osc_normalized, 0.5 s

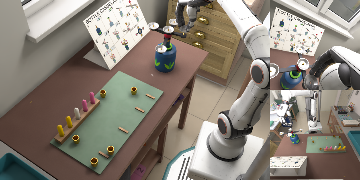R 397 -344 1078, 1 3 -100, 76 -65 -1, 29, tips 21 41 177, 33 88 178, 10 94 179, -14 60 80, -31 60 72. Camera 188 834 1934, 24 -62 -75, -93 -37 1

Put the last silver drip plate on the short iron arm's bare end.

[0.001, 0.001, -0.077, 0.000, 0.000, 0.000, 0.79, 0.000, 0.000, 0.000, 0.000, 0.000, 0.000, 0.000, 0.000, 0.000, 0.000, 0.000, 0.000, 0.000, 0.000, 0.000]
